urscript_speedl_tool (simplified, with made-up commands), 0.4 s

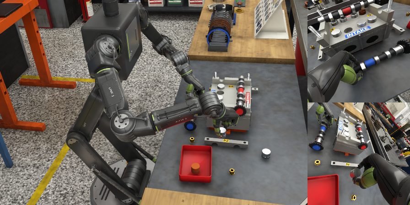R 196 892 1074, 2 100 1, 67 -2 74, 16, tips 15 25 124, 15 68 125, 6 43 65, -10 40 58, -21 40 52. L 117 1008 1427, -20 92 -33, -96 -12 25, 7, tips 15 -38 120, 14 -74 125, 6 -45 62, -10 -43 56, -22 -41 51. Base. Camera 1026, -4 57 82, 100 7 0

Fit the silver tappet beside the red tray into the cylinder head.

right: speedl(in_tool([0.162, 0.227, -0.079, 0.02, 0.00, 0.73]), a=5)
right: rq_move(254)
right: set_thumb([0.001, 0.024, -0.006])
right: set_index([0.002, -0.021, -0.006])
right: set_middle([0.000, 0.003, 0.000])
right: set_ring([-0.002, 0.003, 0.002])
right: set_little([0.000, 0.001, 0.004])
left: speedl(in_tool([0.000, 0.000, 0.000, 0.00, 0.00, 0.00]), a=5)
left: rq_move(236)
left: set_thumb([0.000, 0.000, 0.000])
left: set_index([0.000, 0.000, 0.000])
left: set_middle([0.000, 0.000, 0.000])
left: set_ring([0.000, 0.000, 0.000])
left: set_little([0.000, 0.000, 0.000])
set_base([0.000, 0.000, 0.000])
